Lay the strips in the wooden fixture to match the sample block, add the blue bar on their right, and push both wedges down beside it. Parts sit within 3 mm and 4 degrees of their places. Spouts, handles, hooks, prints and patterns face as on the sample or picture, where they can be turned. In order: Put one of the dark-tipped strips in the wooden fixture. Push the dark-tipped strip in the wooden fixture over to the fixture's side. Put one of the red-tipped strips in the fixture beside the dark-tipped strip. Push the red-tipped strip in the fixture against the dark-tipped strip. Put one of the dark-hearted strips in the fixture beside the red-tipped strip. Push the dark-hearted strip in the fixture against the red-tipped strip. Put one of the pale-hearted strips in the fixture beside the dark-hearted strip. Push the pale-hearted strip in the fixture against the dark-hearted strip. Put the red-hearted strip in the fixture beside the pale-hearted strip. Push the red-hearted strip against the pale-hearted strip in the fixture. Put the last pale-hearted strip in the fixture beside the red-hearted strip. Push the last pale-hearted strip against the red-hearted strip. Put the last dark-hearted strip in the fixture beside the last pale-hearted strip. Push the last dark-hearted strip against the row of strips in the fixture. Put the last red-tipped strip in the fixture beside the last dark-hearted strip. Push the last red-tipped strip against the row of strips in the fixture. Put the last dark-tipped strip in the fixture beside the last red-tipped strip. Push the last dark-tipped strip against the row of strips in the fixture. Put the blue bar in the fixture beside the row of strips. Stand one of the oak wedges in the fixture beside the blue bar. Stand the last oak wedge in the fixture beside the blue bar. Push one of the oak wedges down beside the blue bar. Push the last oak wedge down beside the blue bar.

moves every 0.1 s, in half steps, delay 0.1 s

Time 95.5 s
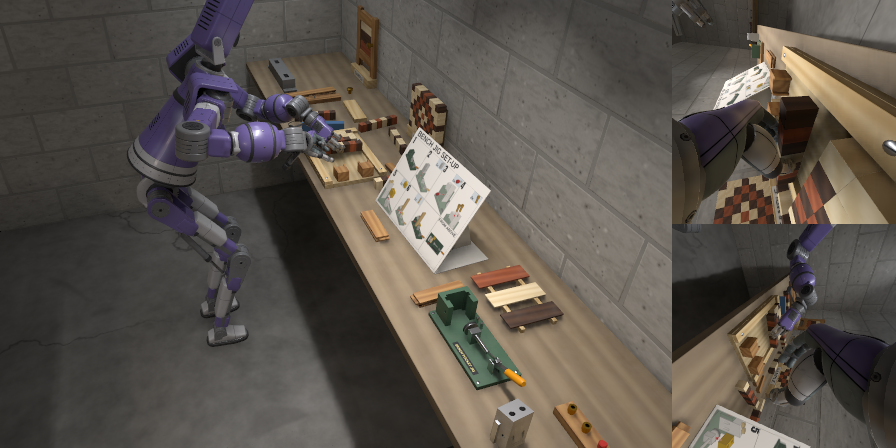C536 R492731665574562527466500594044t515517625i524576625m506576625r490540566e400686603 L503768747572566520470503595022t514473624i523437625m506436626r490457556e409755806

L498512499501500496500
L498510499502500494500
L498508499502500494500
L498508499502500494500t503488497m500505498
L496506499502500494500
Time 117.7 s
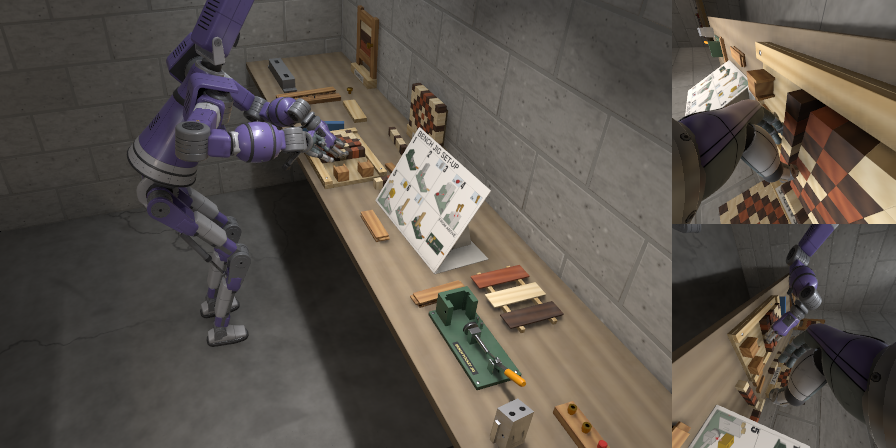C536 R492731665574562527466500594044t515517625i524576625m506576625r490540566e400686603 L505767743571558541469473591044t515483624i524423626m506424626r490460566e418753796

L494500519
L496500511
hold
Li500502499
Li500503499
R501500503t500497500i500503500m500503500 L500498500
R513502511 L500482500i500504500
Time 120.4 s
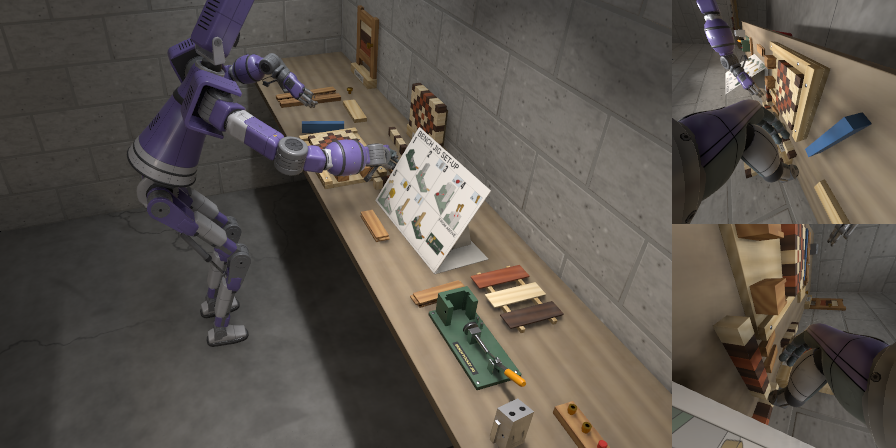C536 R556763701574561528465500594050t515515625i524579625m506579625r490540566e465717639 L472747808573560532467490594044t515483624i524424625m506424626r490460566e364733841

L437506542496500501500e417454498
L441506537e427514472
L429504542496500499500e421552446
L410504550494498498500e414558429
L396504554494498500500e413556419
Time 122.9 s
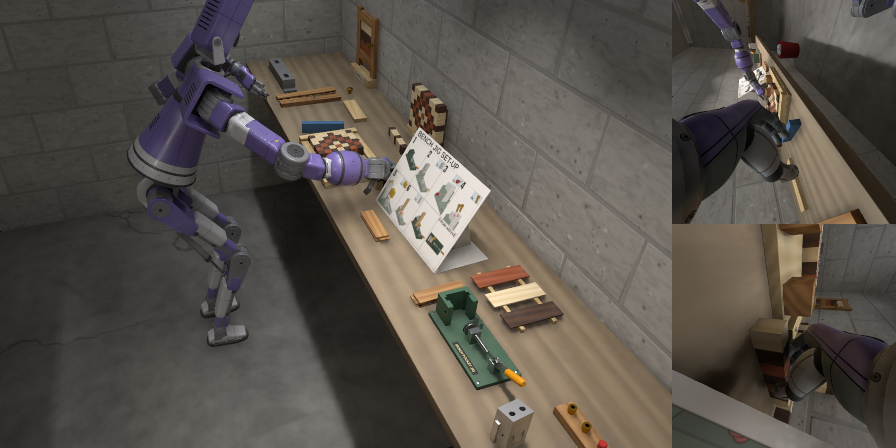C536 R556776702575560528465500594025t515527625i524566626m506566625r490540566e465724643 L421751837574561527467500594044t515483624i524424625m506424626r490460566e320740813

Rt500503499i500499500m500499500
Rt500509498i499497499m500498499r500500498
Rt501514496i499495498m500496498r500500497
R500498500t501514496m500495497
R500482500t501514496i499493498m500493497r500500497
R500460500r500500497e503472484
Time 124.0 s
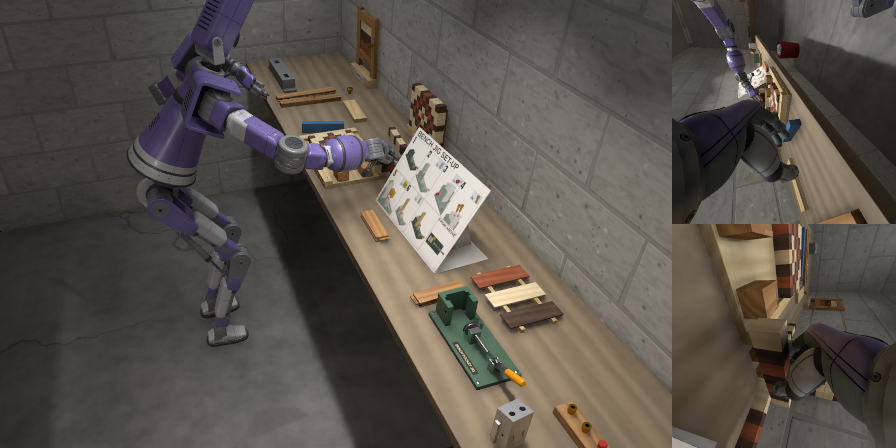C536 R554760708574561528465500594021t515529624i524565625m506565625r490540559e465716638 L421751837574561527467500594044t515483624i524424625m506424626r490460566e320740813

R424490576499502504500e496464482
R408498556501502504500r500501498e490460473
R402498541
R400498528501500504500 L500500500
R404498523
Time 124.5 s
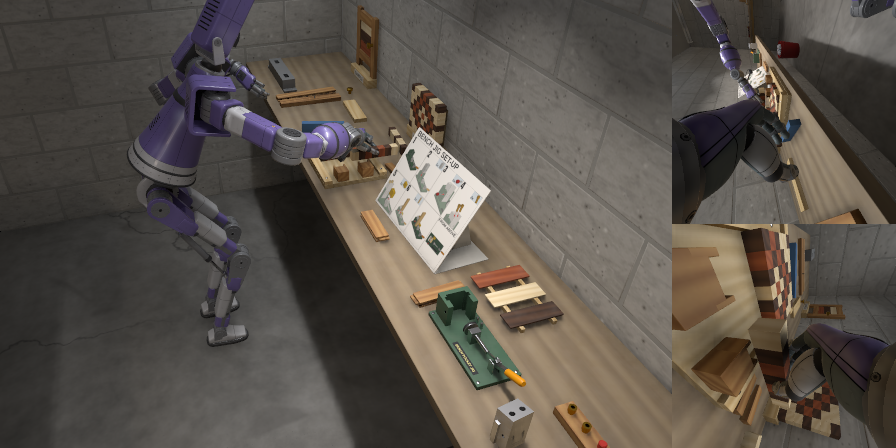C536 R532758723573563525467500595021t515529624i524565625m506565625r490542556e464706634 L421751837574562527467500594044t515483624i524424625m506424626r490460566e320740813

R407504520e477508475
R410512518499502504500
R426520513
R457526509
R480524504
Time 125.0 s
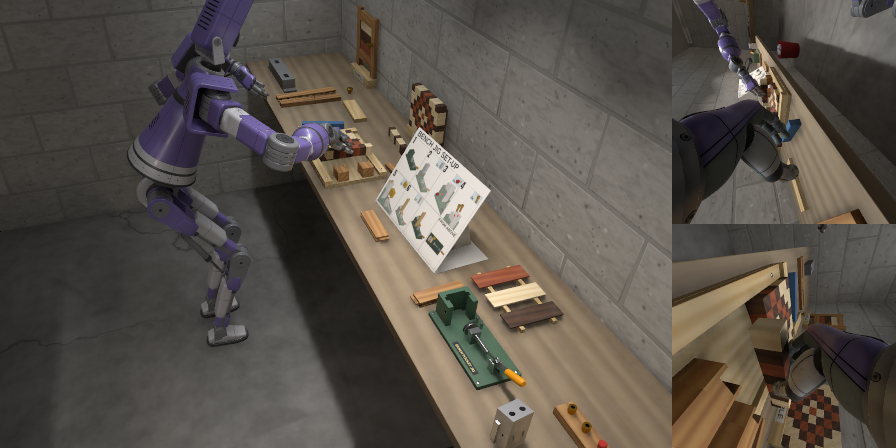C536 R510761727572565524468500595021t515529624i524565625m506565625r490542556e458707628 L421751837574561527467500594044t515483624i524424625m506424626r490460566e320740813

R493512502
hold
R500500500
hold
hold
R503510503
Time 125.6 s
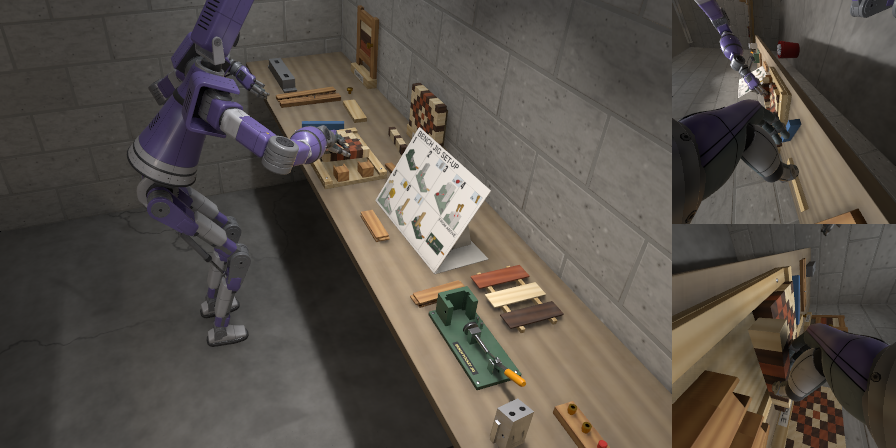C536 R509763728572565524468500595021t515529624i524565625m506565625r490542556e458710627 L421751837574561527467500594044t515483624i524424625m506424626r490460566e320740812

R505520504501498503500
R506524502
R504520501
R502518501
R500514500501500496500
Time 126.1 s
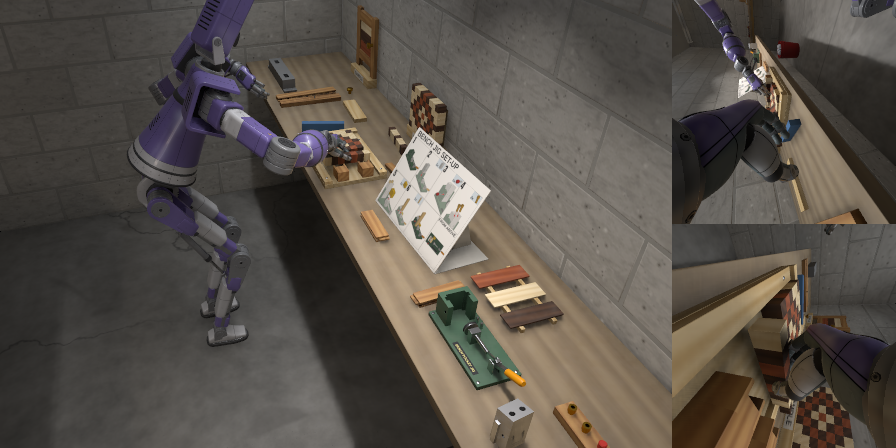C536 R510768728571566525467499595021t515529624i524565625m506565625r490542556e459711629 L421751837574562527467500594044t515483624i524424625m506424626r490460566e320740812

R498512499502500494500
R498512499502500494500
R498510499502502494500
R498508499502500494500
R498504499
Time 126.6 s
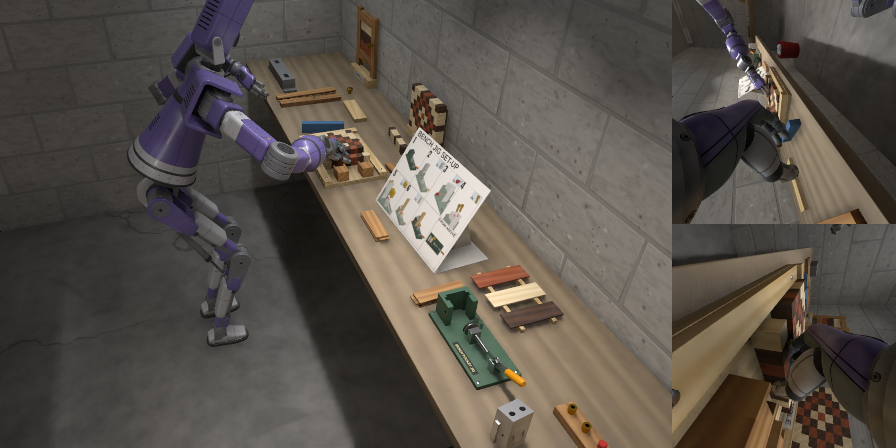C536 R510771728574562526468499595021t515529624i524565625m506565625r490542556e457716629 L421751837574561527467500594044t515483624i524424625m506424626r490460566e320740812

hold
hold
R500502500t501507499i500496499m500497499
R500504500t501500500i500500501m500499500
Rt500499500i500501500m500501500
R499504502500502500500t500499500i500502500m500502500
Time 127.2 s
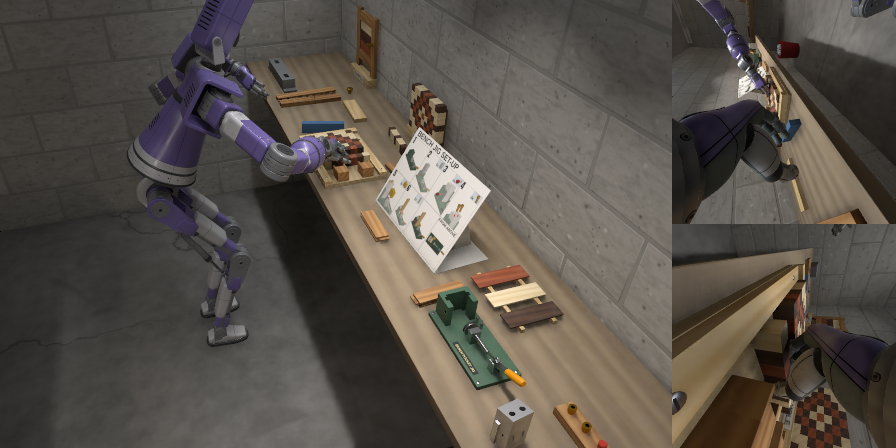C536 R509772728575561526467499595023t515527625i524565626m506565625r490542556e456717628 L421751837574561527467500594044t515483624i524424625m506424626r490460566e320740812

R500502500508504503500t500498500i500502500m500503500
R500498500517504506500t500498500i500503500m500503500
R501492498525506508500t500492500i500508500m500508500r500499504
R501492498530508512500t500492500i500509500m500508500r500498506
R501492498534510513500r500498506
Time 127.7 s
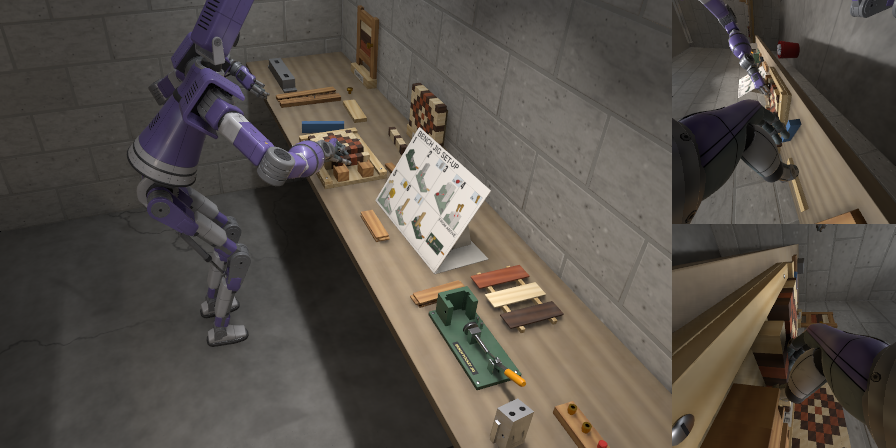C536 R509771729573561531472485595035t515522625i524571626m506572625r490541558e454720627 L421751837574561527467500594044t515483624i524424625m506424626r490460566e320740812

R501492498534510511500r500499506
R501492498534510511500
R503492499534510511500r500500503
R503492499530508510500
R500494500527508509500
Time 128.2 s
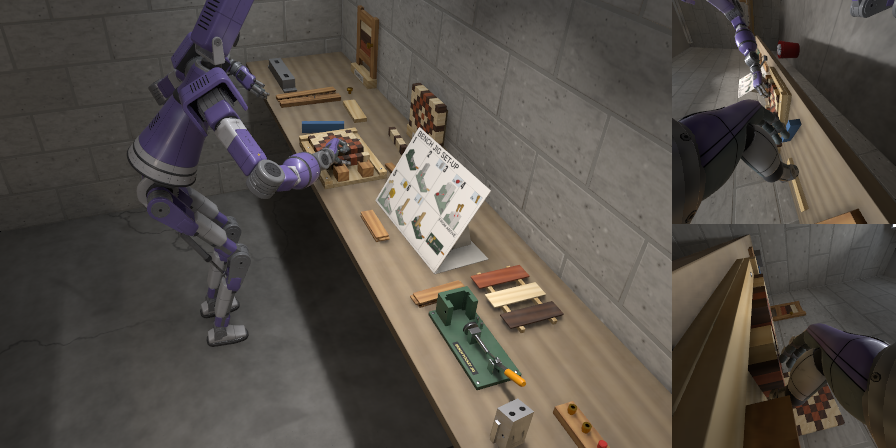C536 R509769729569558543484454587044t515518625i524576626m506576625r490540565e446730625 L421751837574561526467500594044t515483624i524424625m506424626r490460566e320740812

R495496515517506506500r500500501
R489498534509504503500
R488498542
R487500538
R490500530
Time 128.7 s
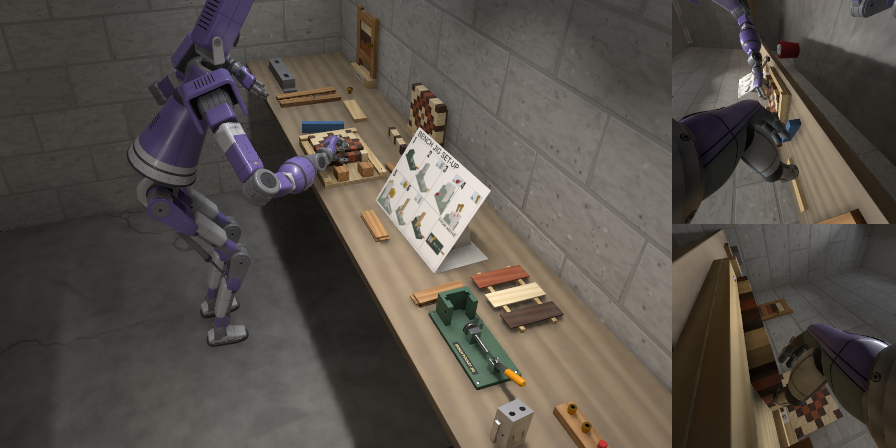C536 R507768735568556547489444582045t514517625i524576626m506576625r490540566e441740629 L421751837574561527467500594044t515483624i524424625m506424626r490460566e320740812

R492500523t501501500
R496500511
R499500504
Rt501502499
R499500502
Rt502502499
hold
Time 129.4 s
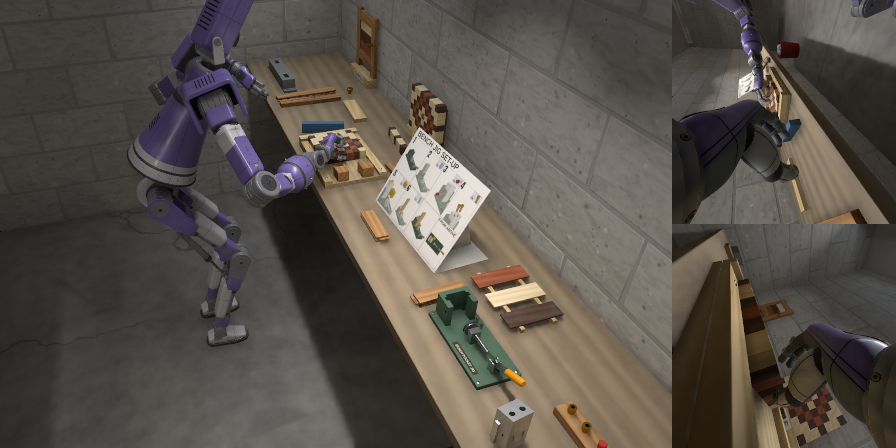C536 R506768739568556547489444582045t514516624i524576626m506576625r490540566e441744632 L421751837574562527467500594044t515483624i524424625m506424626r490460566e320740812

R500490500t502499500i500503500m500503500
R501474496
R509460491497504501500
R527452484494512504500t501499501
R543460478492520510500t499499501
R554478476491524514500t499499500
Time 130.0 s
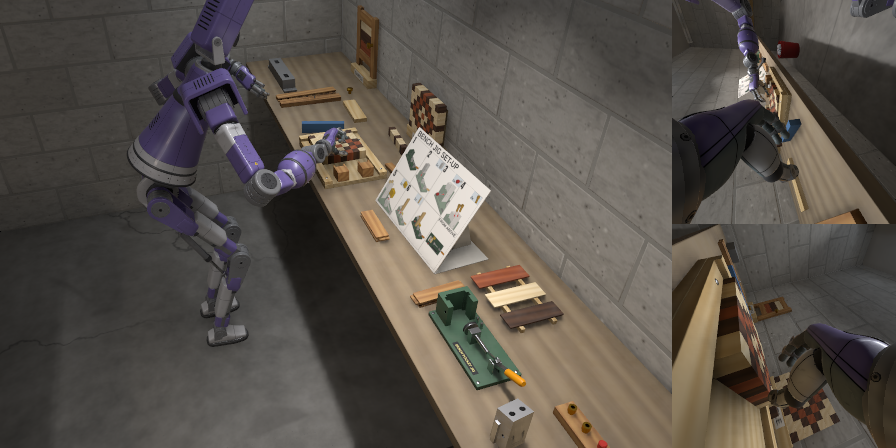C536 R509761737569558544493446584049t516515624i524579626m506579626r490540566e442742631 L421751837574561527467500594044t515483624i524424625m506424626r490460566e320740813

R561492474489528515500
R563496475489530515500
R563496477489530515500
R565496475488532517500
R563496477489530515500
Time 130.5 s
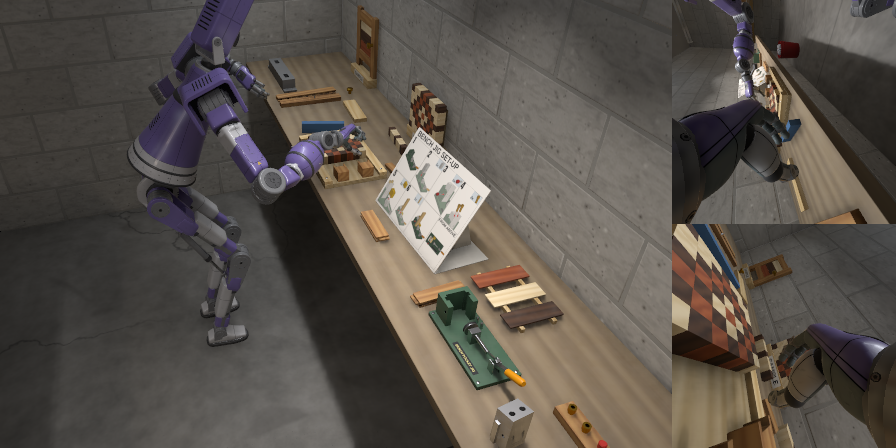C536 R524758730568570521520455587050t515514624i524579626m506579626r490540566e446743637 L421751837574561527467500594044t515483624i524424625m506424626r490460566e320740812

R558498479489528513500
R546498482492522512500
R534498486493516508500
R520498492497510503500
hold
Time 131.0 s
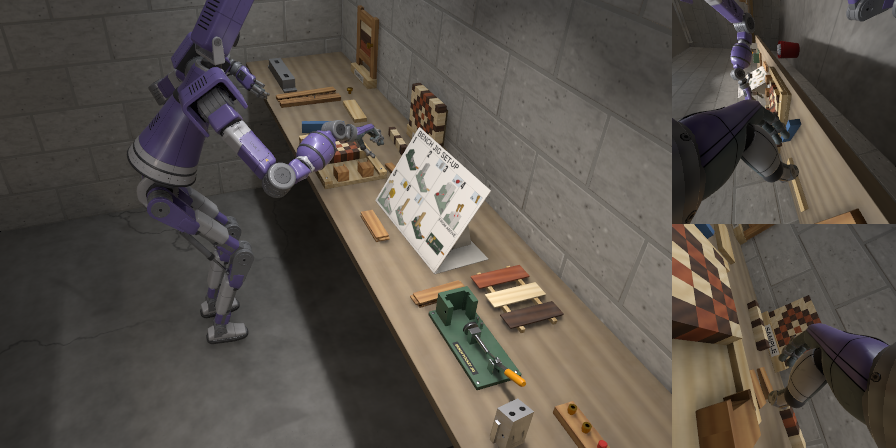C536 R538758724562579500544466583050t515514624i524579626m506579626r490540566e454744646 L421751837574562527467500594044t515483624i524424625m506424626r490460566e320740813

hold
hold
hold
B504498500
B515493500
B530485500
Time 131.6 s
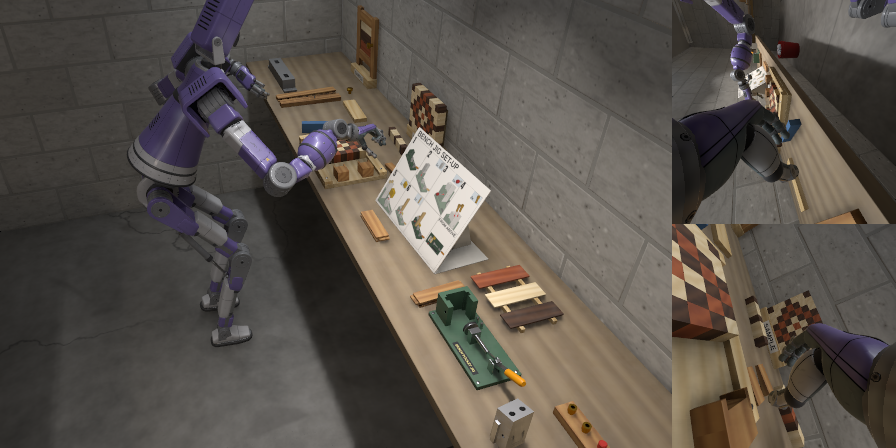C536 R539757723562579498546466582050t515514624i524579626m506579626r490540566e455744647 L421751837574561527467500594044t515483624i524424625m506424626r490460566e320740812

R509506499499500502500 B541480500
B545478500
B540481500
B528486500
B512494500
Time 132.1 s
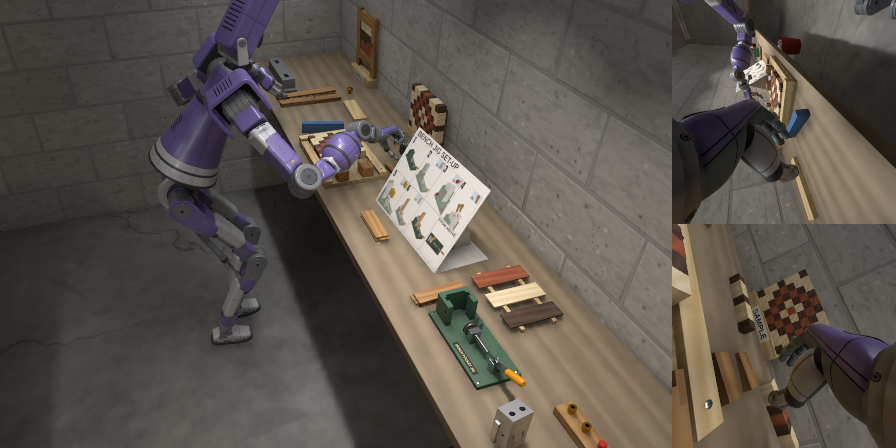C536 R561758721561579498546467582050t515514624i524579626m506579626r490540566e476744645 L443751834574562527467500594044t515483624i524424625m506424626r490460566e341740810

hold
hold
hold
hold
hold
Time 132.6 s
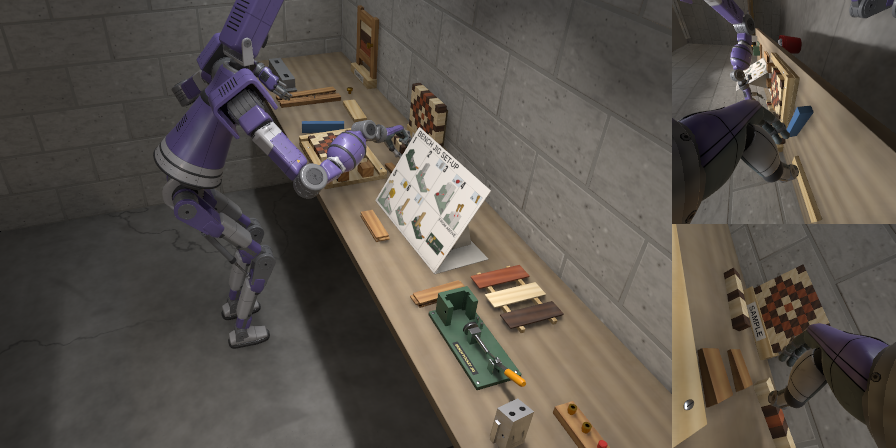C536 R563757721561579498546467582050t515514624i524579626m506579626r490540566e479744644 L446751834574561527467500594044t515483624i524424625m506424626r490460566e345740810

hold
hold
R512500496497506503500
R527500490496512507500
R546498484492520510500
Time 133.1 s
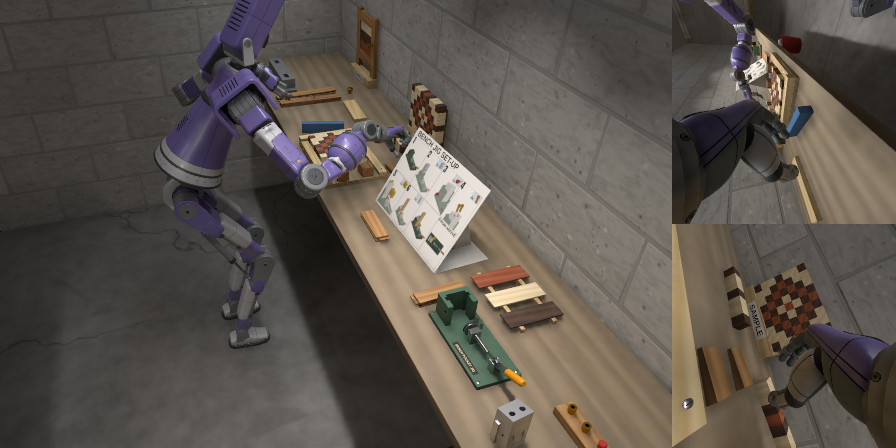C536 R564758720561580496548468582050t515514624i524579626m506579626r490540566e480744645 L446751834574561527467500594044t515483624i524424625m506424626r490460566e345740810

R558496477489526513500
R568496474488532517500
R572498473488534517500
R573498471488534517500
R573498471486532516500
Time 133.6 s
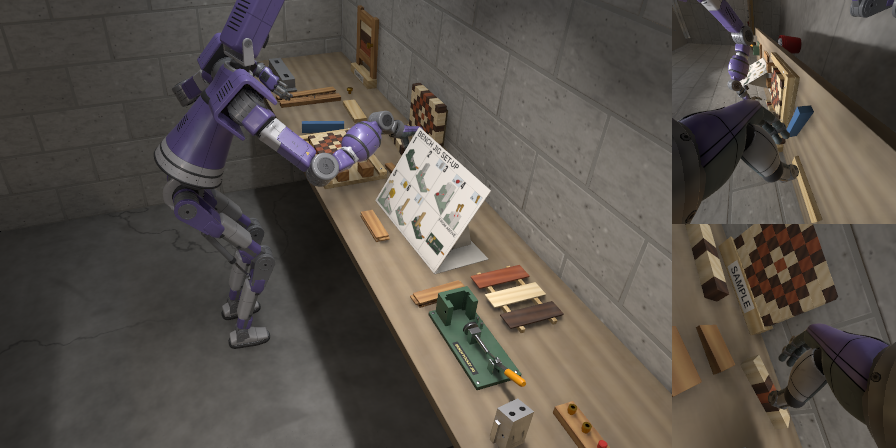C536 R579757714546585476569482570050t515514624i524579626m506579626r490540566e489739657 L446751834574561527467500594044t515483624i524424625m506424626r490460566e345740810

R570502473486530516500
R560510478489528513500
R542522482493520508500
R524530491494512504500
R510522495
